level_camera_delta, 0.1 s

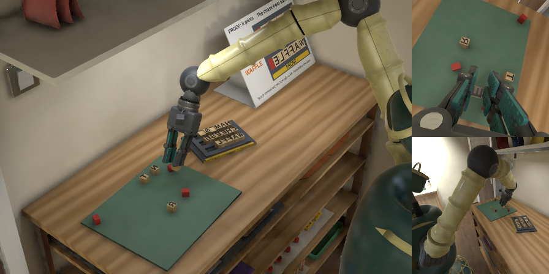R -87 1052 1305, -26 86 -44, -86 0 51, 21. Base. Camera 1150, 0 60 80, 100 0 0

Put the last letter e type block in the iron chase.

R542502559500523500492 B500500500
